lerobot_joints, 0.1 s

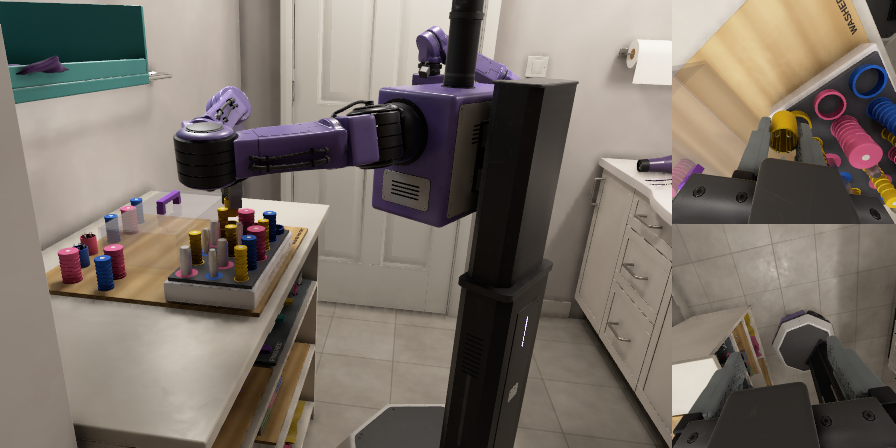R joints 156 89 53 124 45 151 -148, 352 -372 1062, 0 0 -100, -83 -55 0, 94. L joints 77 73 106 121 -53 -116 -18, 432 289 913, 1 0 -100, -97 24 -1, 31. Torso joints 694. Camera -467 946 1266, 62 -70 -34, -74 -67 4
{"right_j1.pos": 156.4, "right_j2.pos": 89.5, "right_j3.pos": 53.1, "right_j4.pos": 123.8, "right_j5.pos": 45.4, "right_j6.pos": 150.9, "right_j7.pos": -148.1, "right_grip.pos": 100, "left_j1.pos": 77.4, "left_j2.pos": 72.7, "left_j3.pos": 105.8, "left_j4.pos": 120.5, "left_j5.pos": -52.8, "left_j6.pos": -116.3, "left_j7.pos": -17.7, "left_grip.pos": 33, "t1.pos": 694.3}

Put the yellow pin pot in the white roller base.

{"right_j1.pos": 156.4, "right_j2.pos": 89.4, "right_j3.pos": 53.1, "right_j4.pos": 123.7, "right_j5.pos": 45.5, "right_j6.pos": 150.8, "right_j7.pos": -148.1, "right_grip.pos": 100, "left_j1.pos": 77.2, "left_j2.pos": 77.4, "left_j3.pos": 105.4, "left_j4.pos": 123.3, "left_j5.pos": -52.2, "left_j6.pos": -115.4, "left_j7.pos": -18.4, "left_grip.pos": 27, "t1.pos": 694.2}
